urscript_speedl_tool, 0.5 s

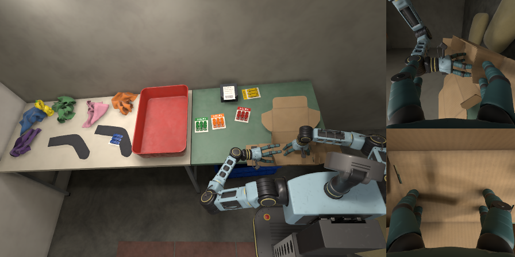R 423 1375 603, 0 100 0, -100 0 4, 112, tips 19 -66 131, 19 66 131, -19 66 131, -19 -66 131. L 271 1266 547, 98 17 4, -17 99 -2, 112, tips 19 66 131, 19 -66 131, -19 -66 131, -19 66 131. Base. Camera 1390, -13 85 51, 99 15 0

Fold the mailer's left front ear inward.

speedl(in_tool([0.000, 0.000, 0.000, 0.00, 0.00, 0.00]), a=5) # right
rq_move(24) # right
set_thumb([0.000, 0.000, 0.000]) # right
set_index([0.000, 0.000, 0.000]) # right
set_middle([0.000, 0.000, 0.000]) # right
set_ring([0.000, 0.000, 0.000]) # right
speedl(in_tool([-0.027, 0.008, 0.082, 0.00, 0.00, 0.00]), a=5) # left
rq_move(0) # left
set_thumb([0.000, 0.000, 0.000]) # left
set_index([0.000, 0.000, 0.000]) # left
set_middle([0.000, 0.000, 0.000]) # left
set_ring([0.000, 0.002, 0.000]) # left
set_base([0.000, 0.000, 0.000])
